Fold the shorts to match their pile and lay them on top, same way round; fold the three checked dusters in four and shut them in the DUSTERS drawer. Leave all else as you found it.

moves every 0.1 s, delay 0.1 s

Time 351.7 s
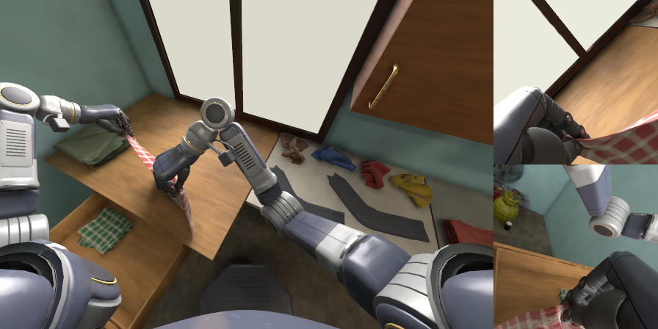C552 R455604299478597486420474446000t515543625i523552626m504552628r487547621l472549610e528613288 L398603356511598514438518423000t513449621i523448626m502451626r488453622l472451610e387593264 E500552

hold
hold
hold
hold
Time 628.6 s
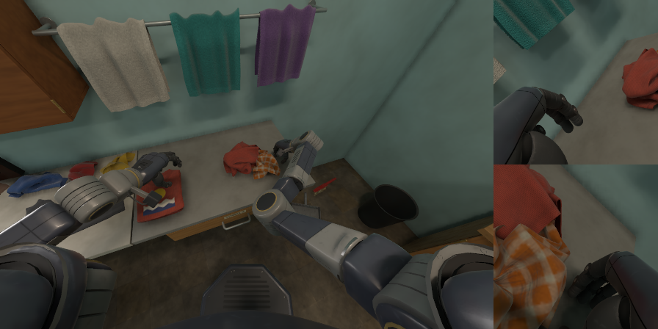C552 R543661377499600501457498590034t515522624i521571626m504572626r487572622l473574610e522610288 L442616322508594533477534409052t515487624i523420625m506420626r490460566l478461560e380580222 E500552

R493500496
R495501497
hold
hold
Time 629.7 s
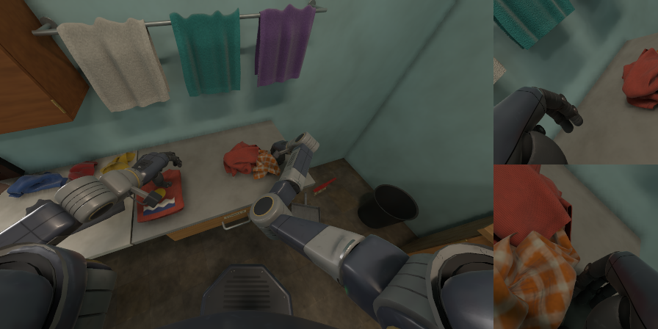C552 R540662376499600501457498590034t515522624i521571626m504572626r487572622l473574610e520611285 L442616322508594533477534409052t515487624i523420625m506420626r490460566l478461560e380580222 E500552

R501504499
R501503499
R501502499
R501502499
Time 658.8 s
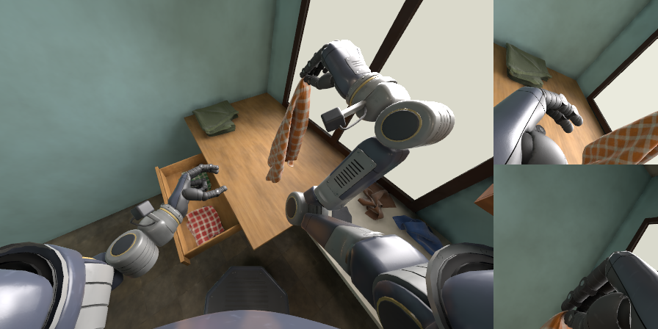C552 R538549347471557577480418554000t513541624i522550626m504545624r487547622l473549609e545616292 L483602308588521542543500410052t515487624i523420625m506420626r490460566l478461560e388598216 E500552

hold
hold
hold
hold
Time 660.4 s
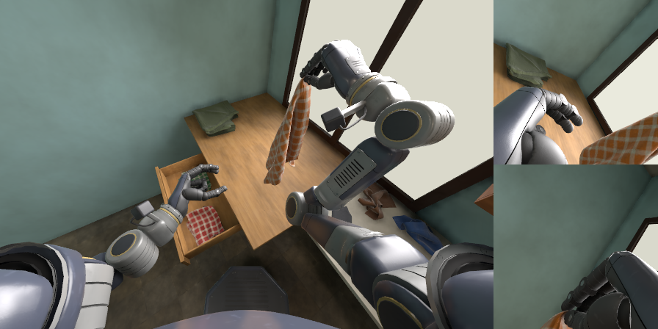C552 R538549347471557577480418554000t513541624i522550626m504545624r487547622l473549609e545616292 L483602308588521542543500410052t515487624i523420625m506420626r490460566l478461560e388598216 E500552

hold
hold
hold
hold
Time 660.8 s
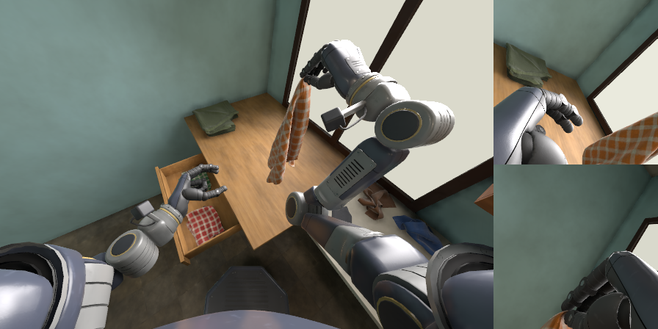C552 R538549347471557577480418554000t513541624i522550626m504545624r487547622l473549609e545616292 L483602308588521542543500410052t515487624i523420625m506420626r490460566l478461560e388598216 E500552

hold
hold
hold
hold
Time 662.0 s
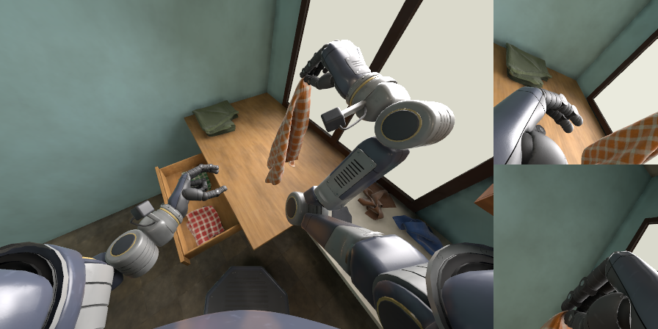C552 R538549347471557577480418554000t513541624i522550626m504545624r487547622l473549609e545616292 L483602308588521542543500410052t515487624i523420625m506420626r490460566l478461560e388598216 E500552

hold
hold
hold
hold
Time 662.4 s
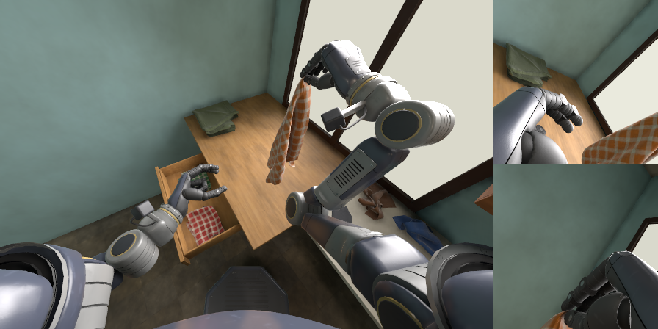C552 R538549347471557577480418554000t513541624i522550626m504545624r487547622l473549609e545616292 L483602308588521542543500410052t515487624i523420625m506420626r490460566l478461560e388598216 E500552

hold
hold
hold
hold
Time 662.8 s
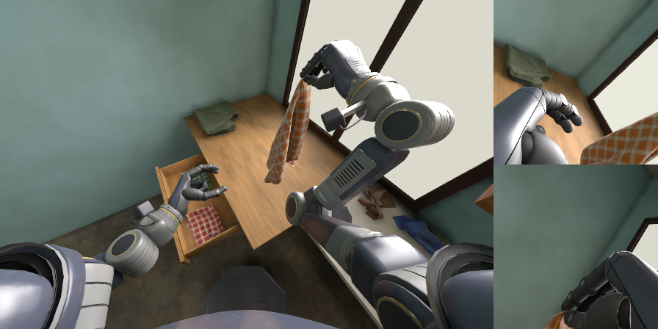C552 R538549347471557577480418554000t513541624i522550626m504545624r487547622l473549609e545616292 L483602308588521542543500410052t515487624i523420625m506420626r490460566l478461560e388598216 E500552

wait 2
R499501498500498500500 L499502502500502500500t500497500i500501500m500502499
R498502497499495499500 L498505507500504501500t500492500i500503500m500504499r500500499l501500499
R497504496498492498500 L496507511500505501500t500497500i500501500m500502499l501500500
R496505496498489498500 L495508514500507501500t500492500i500504500m500504500r500500498l500500499
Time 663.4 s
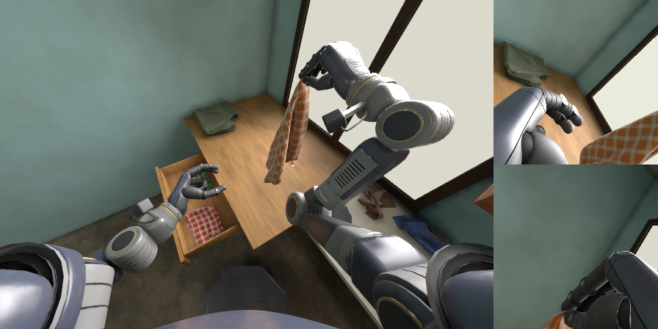C552 R537550347469558575477418553000t513541624i522550626m504545624r487547622l473549609e545616293 L482603310589522539540500408048t515484624i523421625m506421625r490460566l478461559e387596218 E500552

R495505496498488498500 L494509516500507501500t500502500i500501500m500500501r500500501l500500501
R495505495497488498500 L494509516500507501500r500500501
R495505495497489498500 L494509515500507502500r500500501e495495515
R495505495498489498500 L494509515500508502500m500499500e496496516
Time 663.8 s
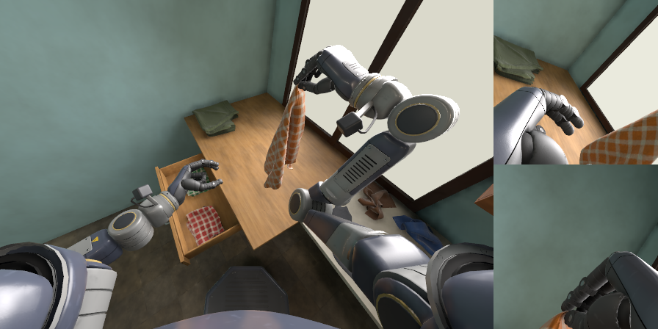C552 R534553345459562567466421551000t513541624i522550626m504545624r487547622l473549609e547615294 L480607317593523529530501405044t515482624i523423625m506423626r490460566l479461560e383593224 E500552

R495505495498489498500 L494509516500508501500
R495505495497488498500 L494509516500507501500
R494505496497488497500 L495510516500507501500
R494505496497489498500 L495510516500507501500
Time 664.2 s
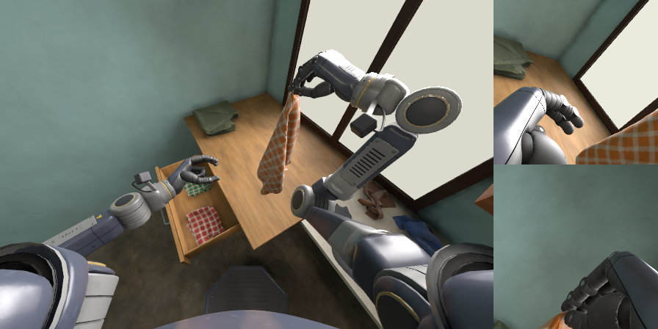C552 R531555343450566556454425547000t513541624i522550626m504545624r487547622l473549609e549613295 L477612324595525518518501402046t515484624i523423625m506422626r490460566l479461560e381590232 E500552

R495505495498489498500e506499502 L494509515500507502500
R495505495498488498500e513500501 L494509515499507502500e497489525
R494505495497488498500e516500500 L495509516499507501500e499491526
R495506496497489498500e515500500 L495509516500507501500
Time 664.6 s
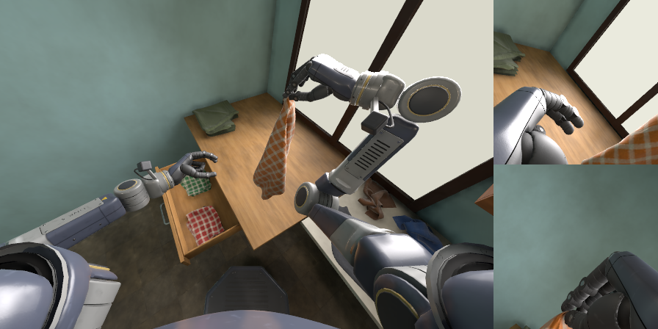C552 R528558341444570544443428541000t513542624i522550625m504545624r487547622l473549609e552612297 L474616331596527507507500400046t515484624i523423625m506422626r490460566l479461560e380587242 E500552

R495506496498489498500e515500500 L495509516500507501500
R494505495498489498500e515500500 L495509515500508501500
R494504495498489498500e514498501 L497509514500507502500
R494503496499488497500e513497502 L499509512500507502500
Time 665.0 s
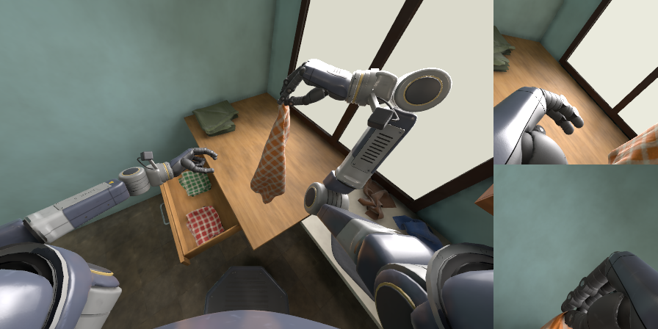C552 R525561339440573531434432533000t512542624i522550625m504546624r487547622l473549609e559612296 L471621338596528495495500400046t515484624i523423625m506422626r490460566l479461560e380585252 E500552

R494503496500488497500e513496502 L501509511500507501500
R494503495500489497500e513496502 L501509511501506501500
R493502495500489497500e513494502 L502509510501506501500
R493501496500488498500e513493502 L502509510500506501500
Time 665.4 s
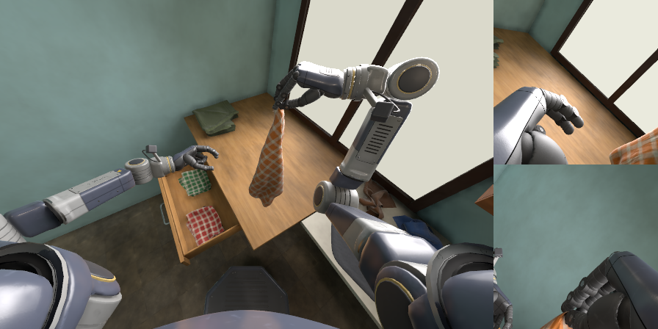C552 R522563337439577520426436521000t512542624i522549625m504546625r487547622l473549609e565610297 L471625343594530485484500401046t515484624i523423625m506422626r490460566l479461560e383585261 E500552

R494502496500488498500e512493503 L502509510500506501500
R494502495500489497500e511492504 L502509510500507500500
R493502495500489497500e511491504 L502509510501507500500
R493502496500489497500e510490504 L502509510501506501500
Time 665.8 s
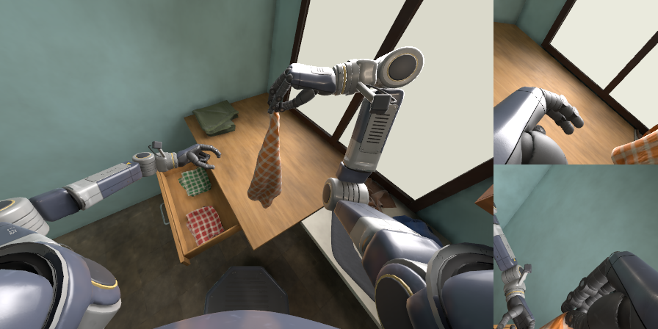C552 R519564335440579508421439507000t512542624i522549625m504546625r487547622l473549609e570607299 L471629348592531475474500403046t515484624i523423625m506422626r490460566l479461560e387587270 E500552

R493502496500489497500e509490504 L502509510500506501500
R493502495500488497500e509489505 L502509510500506501500
R493502495500489498500e508488505 L502508510500506501500
R493502496500489498500e507487505 L502508510501507501500
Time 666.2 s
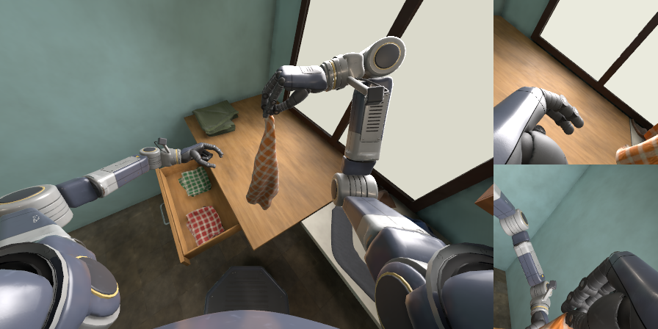C552 R515565333443582498418443493000t512542624i522549625m504546625r487547622l473549609e575603301 L472634352589532467465500406046t515484624i523423625m506422626r490460566l479461560e393589278 E500552

R493503495500489497500e506486506 L502509510501507501500
R493503495500489497500e505485507 L502509510500506501500
R493502495500488497500e504484507 L502509510500506501500
R493502495500489497500e503484507 L502509510501506501500
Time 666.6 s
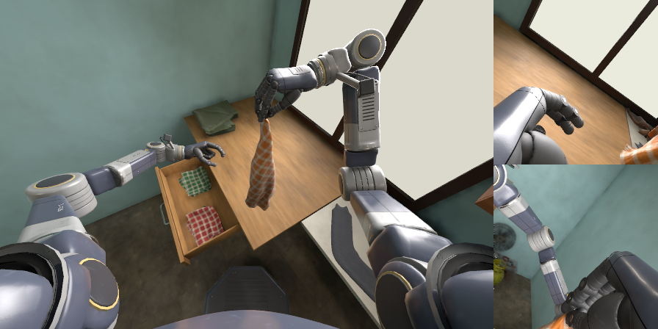C552 R512567331448585488418447479000t512542624i521549625m504546625r487547622l473549609e578597303 L472638357584533458455500411046t515484624i523423625m506422626r490460566l479461560e401590288 E500552

R494501496500491498500e501487506 L502507508500505501500
R496501497500494499500e501490504 L502504504500504500500
R498500498500497499500 L501501501
hold
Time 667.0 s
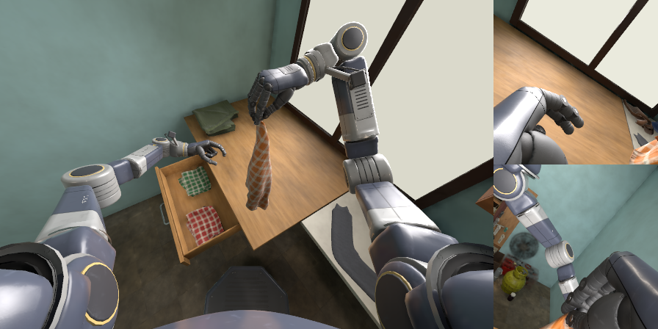C552 R509568330453586481420450467000t512542624i521548625m504547625r487547622l473549609e579591305 L472642361580534451448500415046t515484624i523423625m506422626r490460566l479461560e412592295 E500552

hold
hold
hold
hold
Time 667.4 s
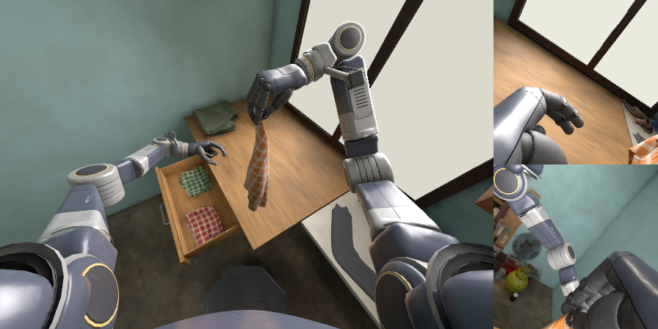C552 R509568330454587481420450467000t512542624i521548625m504547625r487547622l473549609e579591305 L472642361580534451448500415046t515484624i523423625m506422626r490460566l479461560e412593295 E500552

L501499498
hold
hold
hold
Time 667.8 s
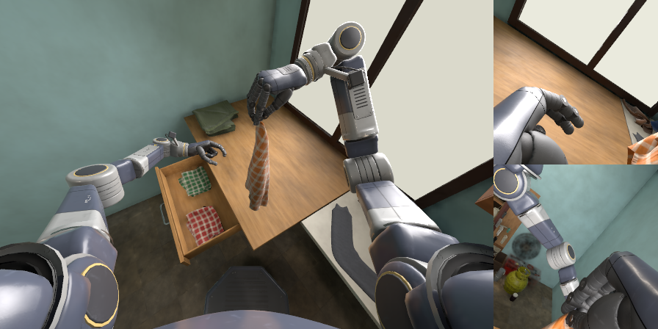C552 R509568330454587481420450467000t512542624i521548625m504547625r487547622l473549609e579591305 L473642361580534451448500415046t515484624i523423625m506422626r490460566l479461560e412592295 E500552

hold
hold
hold
hold
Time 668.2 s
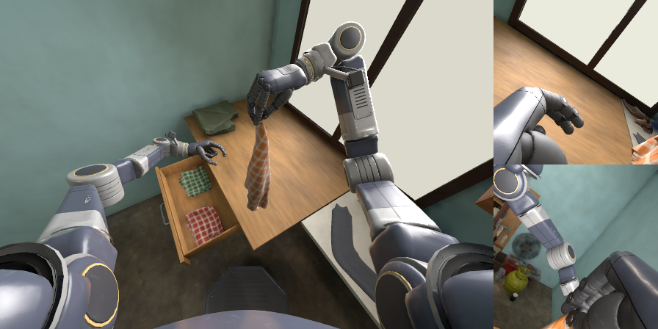C552 R509568330454587481420450467000t512542624i521548625m504547625r487547622l473549609e579591305 L473642361580534451448500415046t515484624i523423625m506422626r490460566l479461560e412592295 E500552

hold
hold
hold
hold
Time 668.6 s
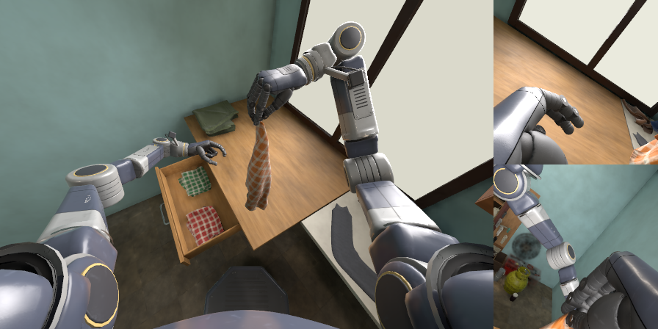C552 R509568330454587481420450467000t512542624i521548625m504547625r487547622l473549609e579591305 L473642361580534451448500415046t515484624i523423625m506422626r490460566l479461560e412592295 E500552

hold
hold
hold
hold
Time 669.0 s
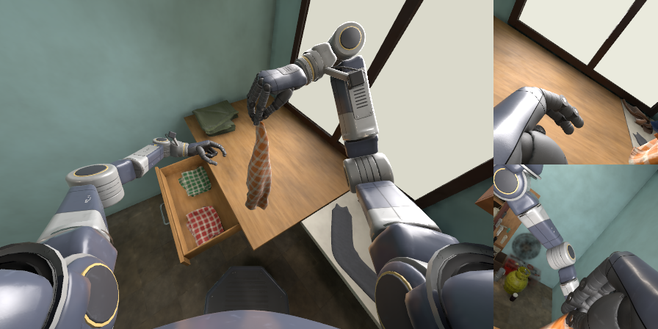C552 R509568330454587481420450467000t512542624i521548625m504547625r487547622l473549609e579591305 L473642361580534451448500415046t515484624i523423625m506422626r490460566l479461560e412592295 E500552

hold
hold
hold
hold
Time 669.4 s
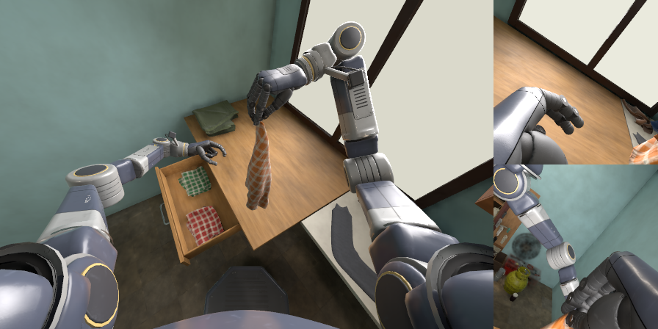C552 R509568330454587481420450467000t512542624i521548625m504547625r487547622l473549609e579591305 L473642361580534451448500415046t515484624i523423625m506422626r490460566l479461560e412592295 E500552

hold
hold
hold
hold
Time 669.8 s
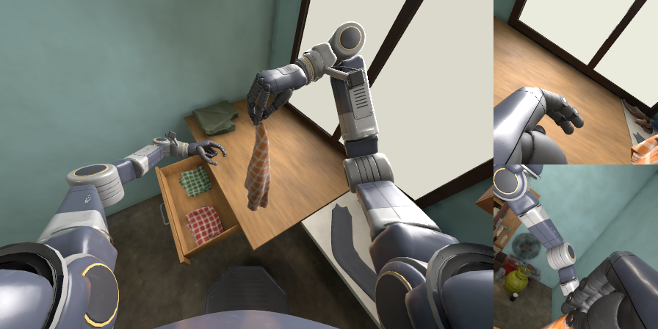C552 R509568330454587481420450467000t512542624i521548625m504547625r487547622l473549609e579591305 L473642361580534451448500415046t515484624i523423625m506422626r490460566l479461560e412592295 E500552

hold
hold
hold
hold
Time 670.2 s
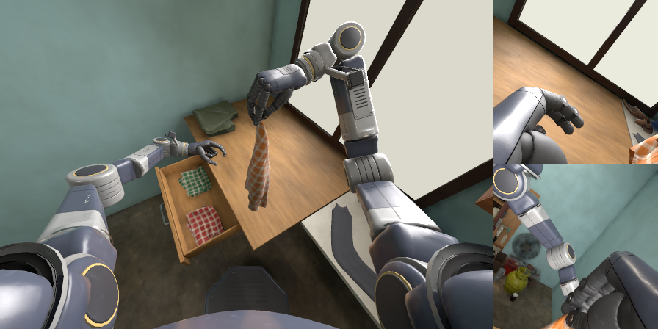C552 R509568330454587481420450467000t512542624i521548625m504547625r487547622l473549609e579591305 L473642361580534451448500415046t515484624i523423625m506422626r490460566l479461560e412592295 E500552

hold
hold
hold
hold
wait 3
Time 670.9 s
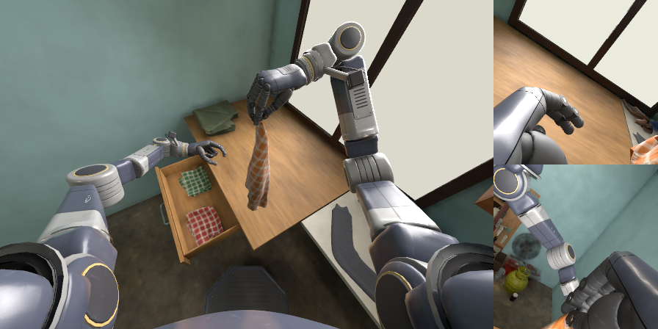C552 R509568330454587481420450467000t512542624i521548625m504547625r487547622l473549609e579591305 L473642361580534451448500415046t515484624i523423625m506422626r490460566l479461560e412592295 E500552

hold
hold
hold
hold
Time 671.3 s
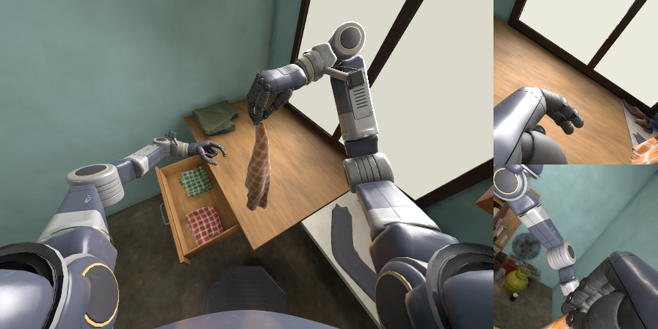C552 R509568330454587481420450467000t512542624i521548625m504547625r487547622l473549609e579591305 L473642361580534451448500415046t515484624i523423625m506422626r490460566l479461560e412592295 E500552

hold
hold
hold
hold
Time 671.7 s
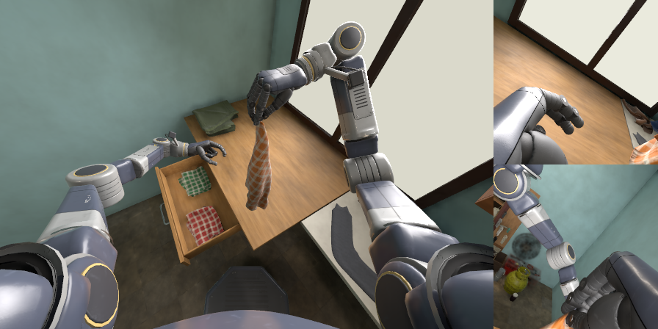C552 R509568330454587481420450467000t512542624i521548625m504547625r487547622l473549609e579591305 L473642361580534451448500415046t515484624i523423625m506422626r490460566l479461560e412592295 E500552

hold
R500500497500498500500 L503499497500502501500t500503500i500498500m500498500
R499500495500496499500 L506500495501503501500t500506500i500495500m500495500
R498500493501495498500 L509501493501504501500t500505500
R497501492501493498500e500492503 L510502491501506501500
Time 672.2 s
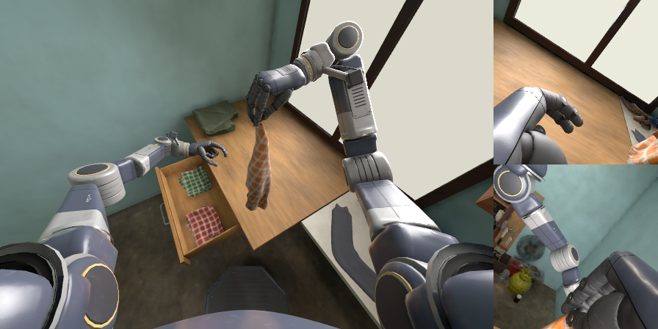C552 R509568329455587480421451464000t512542624i521548625m504547625r487547622l473549609e578590305 L474642360578535449445500416053t515487624i523419625m506419626r490460566l479461560e413592296 E500552

R496501491501492498500e501491503 L511502491502507502500
R497501492502493498500e499492503 L511502491502507502500
R497501492502493499500e499492503 L512502491501506501500
R497501491501493499500e499492503 L511502491501506501500
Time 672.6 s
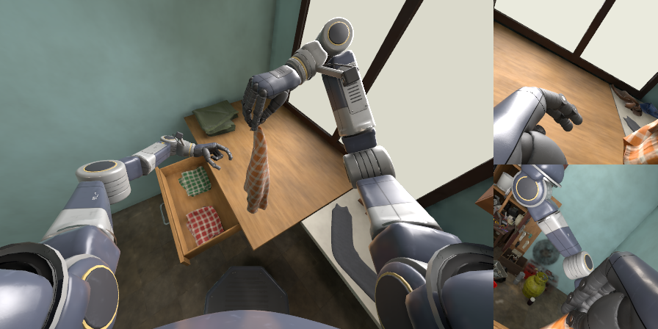C552 R507569325460589477424454454000t511542624i521548625m504547625r487547622l473549609e578587307 L478644356572538442437501422056t515489624i523418625m506417626r490460566l479461560e416592298 E500552

R497501491501493498500e498492503 L511502490502506502500
R497500492501492498500e498489504 L511502491502506502500
R497500492501492498500e497490504 L511502491501507501500
R497501491501493498500e498491503 L511502491501507501500
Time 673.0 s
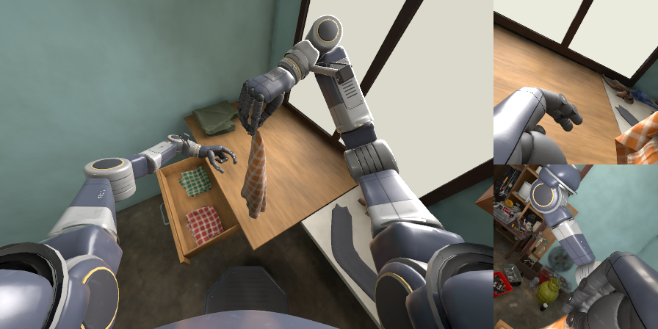C552 R506569322466590474429457444000t511542623i521548625m504547625r487547622l473549609e578583308 L483645353565541436430501429056t515489624i523418625m506417626r490460566l479461560e419592300 E500552

R496501491501493498500e497491503 L512501491501506502500
R497501492501493498500e496492503 L511501491501506502500
R497501493501494499500e497492503 L509501492501505501500
R498500495501496499500e500491502 L506501495501503501500
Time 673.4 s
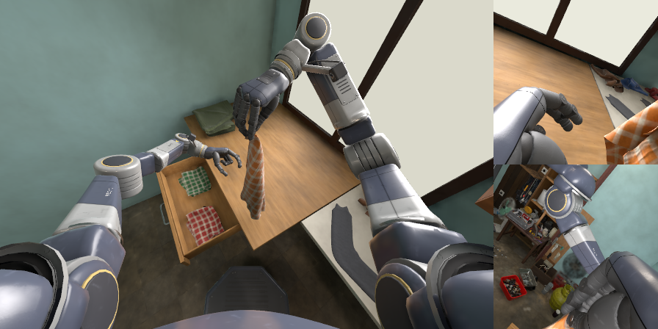C552 R505570319471592472434460436000t511542623i521548625m504547625r487547622l473549609e576580309 L488646349558543430423500436056t515489624i523418625m506417626r490460566l479461560e423591302 E500552

L503500496501502500500
R500500498
hold
hold
